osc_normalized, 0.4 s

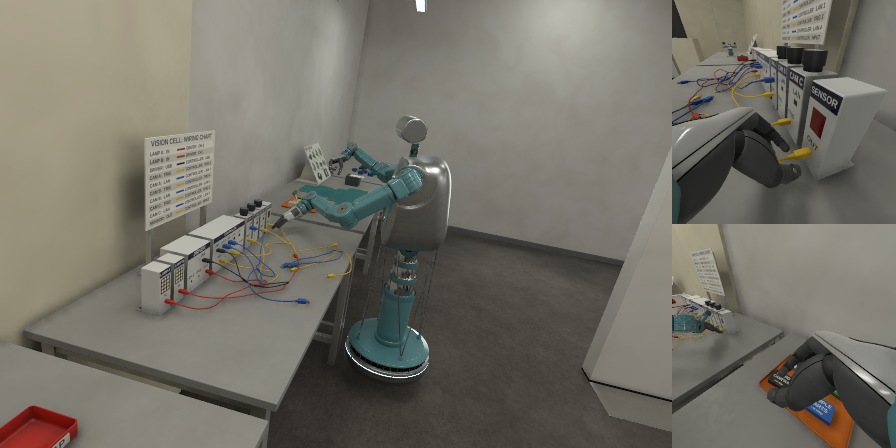R 516 -402 233, -22 63 -75, 94 34 0, 11, tips 15 28 124, 15 66 125, 6 43 74. L 649 218 43, 67 0 -74, 0 -100 0, 13, tips 15 -27 124, 15 -67 125, 7 -44 72. Base. Camera 50 1962 694, 16 -94 -31, -97 -22 14

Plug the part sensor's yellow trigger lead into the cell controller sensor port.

[0.000, 0.000, 0.000, 0.000, 0.000, 0.000, 0.76, 0.000, 0.000, 0.000, 0.000, 0.000, 0.000, 0.000, 0.000, 0.000, -0.125, 0.003, 0.146, 0.000, -0.001, -0.058, 0.74, 0.000, 0.000, 0.000, 0.001, 0.008, -0.001, 0.001, 0.004, 0.020, 0.000, 0.000, 0.000]
